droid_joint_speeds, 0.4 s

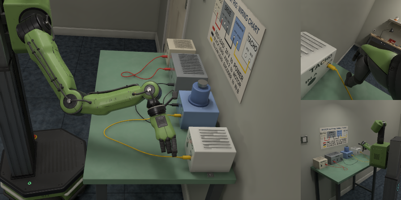R joints 31 51 76 -87 76, 515 -658 86, 21 -22 -95, -5 -97 22, 28, tips 16 17 109, 16 77 110, 6 43 74, -10 40 66. Torso joints 607. Base. Camera 200 -1336 857, 24 76 -60, 97 -24 9

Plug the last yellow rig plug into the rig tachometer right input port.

[0.08, 0.27, 0.09, -0.20, -0.06, 0.61, 0.000, 0.000, 0.000, 0.000, 0.003, 0.003, 0.000, 0.000, 0.000, 0.000, 0.000, 0.000, 0.000, 0.000, 0.000, 0.000]
